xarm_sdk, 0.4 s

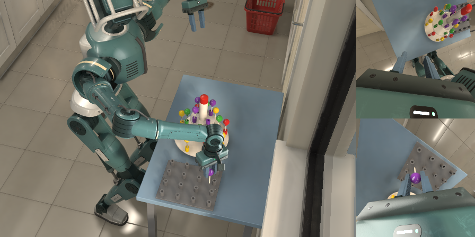R 556 -312 148, 0 0 -100, -62 -78 0, 25. L 294 259 353, 31 -29 -91, -42 -90 15, 44. Base. Camera 821 -1385 1577, -24 65 -72, 93 36 2
right.set_servo_cartesian([556.3, -312.4, 148.1, 179.9, -0.2, -38.4])
right.set_gripper_position(194)
left.set_servo_cartesian([294.4, 258.8, 353.2, 170.8, -23.5, -21.3])
left.set_gripper_position(341)
base.move(0.0, 0.0, 0.0)

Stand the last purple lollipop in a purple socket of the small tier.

right.set_servo_cartesian([524.0, -225.1, 189.0, 180.0, 0.1, -38.4])
right.set_gripper_position(9)
